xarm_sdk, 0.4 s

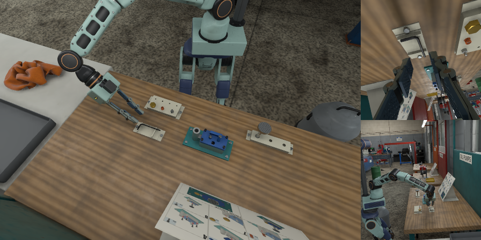R 506 -331 82, 24 64 -73, -94 34 -2, 33. Base. Camera 888 -139 681, -52 -1 -85, -4 100 1
arm.set_servo_cartesian([506.3, -330.9, 81.9, -178.8, 42.8, -108.9])
arm.set_gripper_position(204)
base.move(0.0, 0.0, 0.0)

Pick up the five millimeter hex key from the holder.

arm.set_servo_cartesian([511.5, -316.9, 62.7, -178.9, 42.1, -109.0])
arm.set_gripper_position(108)
